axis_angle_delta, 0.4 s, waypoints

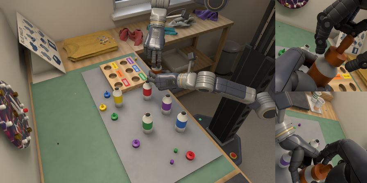R 447 -115 260, -1 1 -100, 64 77 0, 40, tips 15 19 125, 24 74 125, 6 74 125, -10 40 66, -21 39 60. L 446 -134 184, -5 -93 -37, -100 5 1, 17, tips 16 -29 123, 24 -60 124, 6 -63 125, -10 -43 56, -22 -42 51. Base. Camera 805 423 731, -31 -63 -71, -89 45 -1

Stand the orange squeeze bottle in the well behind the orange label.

right position: 0.1 0.0 -0.1; rotation: 0.00 0.00 1.00 41.9; gripper: 4.0; thumb: 0.0 0.0 0.0; index: 0.0 0.1 0.0; middle: 0.0 0.0 0.0; ring: 0.0 0.0 0.0; little: 0.0 0.0 0.0
left position: -0.8 0.1 0.1; rotation: 0.00 -0.01 -1.00 26.6; gripper: 0.2; thumb: -0.1 -1.4 -0.3; index: -0.1 0.6 -0.2; middle: 0.0 0.7 -0.2; ring: 0.0 0.0 0.0; little: 0.1 0.1 0.1
base: 0.0 0.0 0.0
